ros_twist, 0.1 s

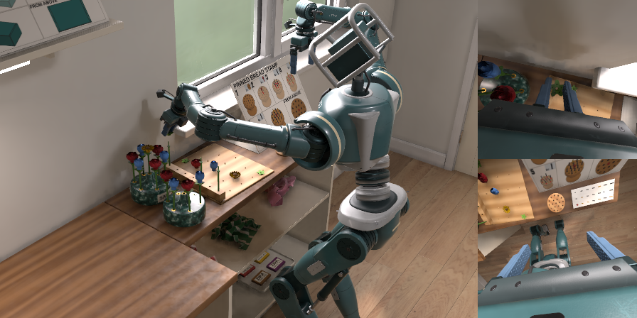R 331 -160 390, 0 0 -100, 0 -100 0, 110. L 635 245 188, 50 -1 -86, 0 -100 1, 23. Base. Camera -733 1637 1229, 52 -69 -51, -80 -61 1

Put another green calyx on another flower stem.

right_twist: {linear: {x: 0.000, y: 0.000, z: 0.000}, angular: {x: 0.00, y: 0.00, z: 0.00}}
right_gripper: {position: 0.110}
left_twist: {linear: {x: 0.016, y: 0.006, z: -0.038}, angular: {x: 0.00, y: 0.00, z: 0.00}}
left_gripper: {position: 0.000}
cmd_vel: {linear: {x: 0.000, y: 0.000}, angular: {z: 0.00}}
